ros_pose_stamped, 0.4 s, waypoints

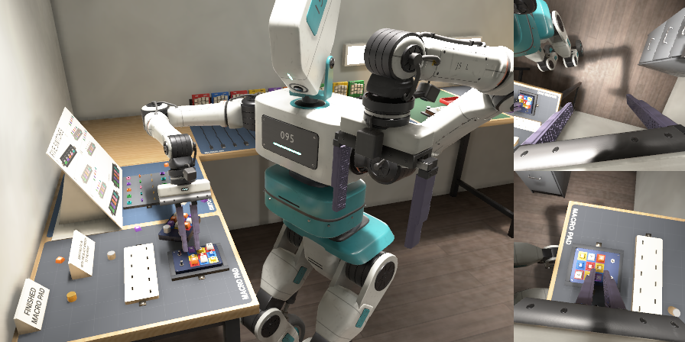R 402 -88 841, 14 31 -94, 91 -41 0, 19. L 343 398 1126, 0 0 -100, 0 100 0, 128. Base. Camera 857 723 1492, -58 -69 -43, -76 65 -1
right_pose: {position: {x: 0.4016, y: -0.0883, z: 0.8407}, orientation: {x: -0.828, y: -0.534, z: -0.147, w: 0.093}}
right_gripper: {position: 0.0190}
left_pose: {position: {x: 0.3434, y: 0.3982, z: 1.1261}, orientation: {x: 0.000, y: -1.000, z: 0.000, w: 0.000}}
left_gripper: {position: 0.1280}
base: {forward: 0.0000, left: 0.0000, turn_left: 0.000}

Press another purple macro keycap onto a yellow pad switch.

right_pose: {position: {x: 0.4073, y: -0.1138, z: 0.8605}, orientation: {x: -0.865, y: -0.471, z: -0.153, w: 0.082}}
left_pose: {position: {x: 0.3434, y: 0.3982, z: 1.1259}, orientation: {x: 0.000, y: -1.000, z: 0.000, w: 0.000}}
base: {forward: 0.0000, left: 0.0000, turn_left: -0.001}
